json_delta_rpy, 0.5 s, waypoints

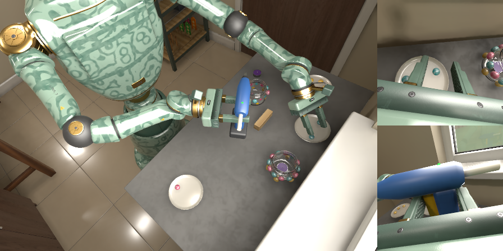R 569 176 1037, 73 69 0, 69 -73 0, 51. L 696 385 871, 70 -9 -71, -13 -99 0, 44. Base. Camera 852 -113 1625, -50 19 -84, 57 81 -16

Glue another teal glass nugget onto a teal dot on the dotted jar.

{"right": {"position": {"x": -0.1, "y": -0.1, "z": 0.6}, "rotation": {"roll": 0.1, "pitch": 0.0, "yaw": 0.0}, "grip": 0.45}, "left": {"position": {"x": 0.3, "y": 1.3, "z": -48.6}, "rotation": {"roll": 0.3, "pitch": 0.3, "yaw": -9.8}, "grip": 0.21}}
